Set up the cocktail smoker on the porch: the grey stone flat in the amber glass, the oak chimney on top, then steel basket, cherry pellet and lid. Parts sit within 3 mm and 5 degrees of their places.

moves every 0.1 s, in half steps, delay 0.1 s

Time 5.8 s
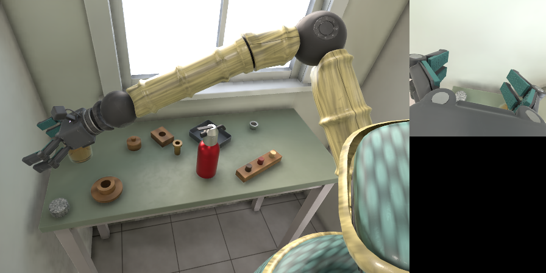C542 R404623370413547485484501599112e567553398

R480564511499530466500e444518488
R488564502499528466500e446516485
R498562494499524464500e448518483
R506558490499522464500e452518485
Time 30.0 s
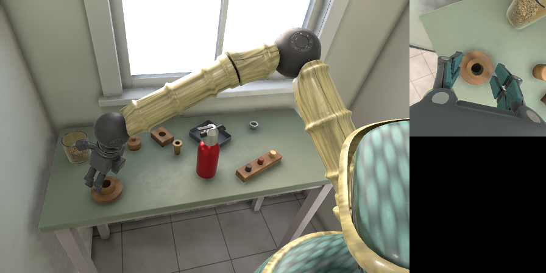C542 R434664382470594513540500592069e559565405

R492526504
R496512502
hold
hold
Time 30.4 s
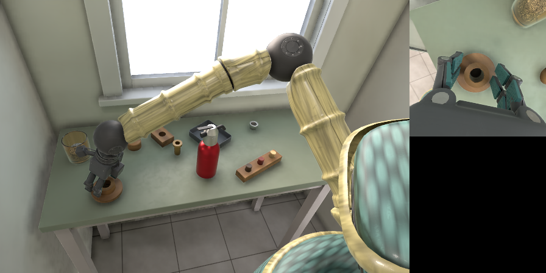C542 R432670382470594513540500592069e556569406

R500500500500500500479
hold
hold
hold
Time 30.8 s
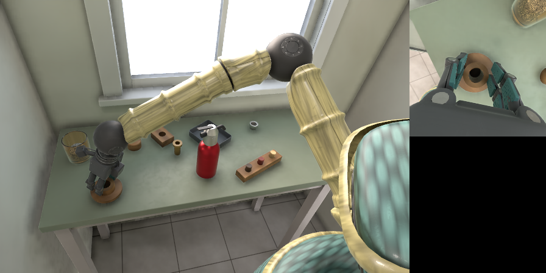C542 R432670382470594513540500592053e556569406

R500496500
R498474502500500500493
R494448508500502500504
R481428525500504500500
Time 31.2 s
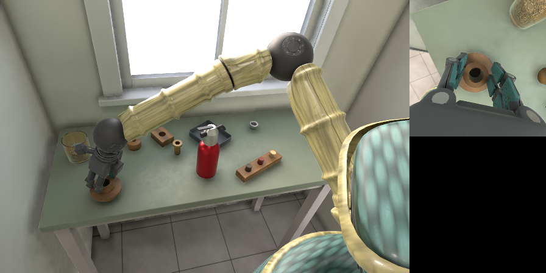C542 R432666383470594513540500592053e556568406

R465420543500506500500
R454428561500506500500
R446436569500506502500
R442446578502506502500
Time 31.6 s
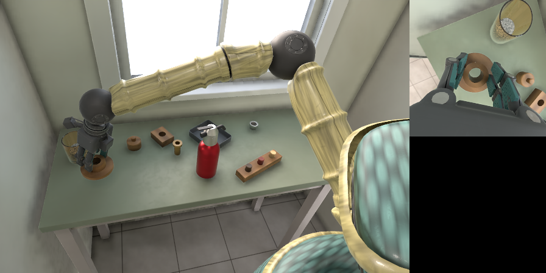C542 R424651393470595514543500590053e556567405

R442458578502506500500
R444476574502506500500
R450492565502504502500
R463504547
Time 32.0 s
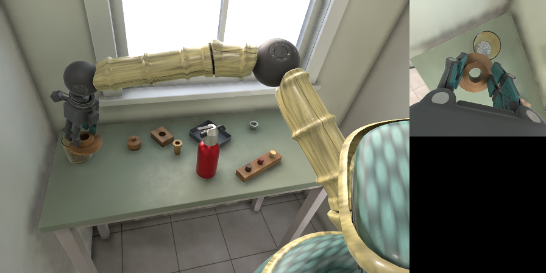C542 R410643411471595515547500588053e547574404

R479508527
R490506510
hold
hold
